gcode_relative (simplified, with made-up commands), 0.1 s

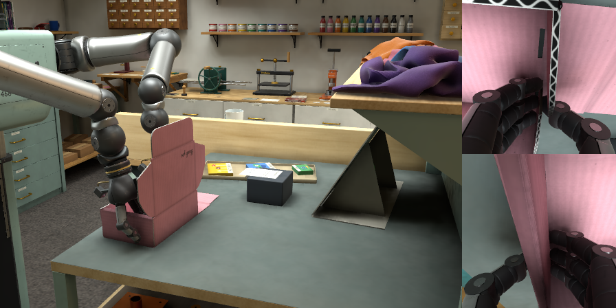R 607 -132 880, 31 0 -95, 1 100 1, 16, tips 0 -13 145, 23 20 146, 0 20 147, -23 19 147. L 590 91 883, 34 -2 -94, -2 100 -3, 0, tips 0 9 143, 23 -5 145, 0 -6 146, -23 -7 146. Base. Camera 1223 -973 1352, -40 88 -26, 91 41 0

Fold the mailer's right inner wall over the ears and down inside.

T1 G91 G1 X0.0 Y0.0 Z0.0 A0.0 B0.0 C0.0 S10.9
T1 M100 (thumb) 0.0 1.6 0.0
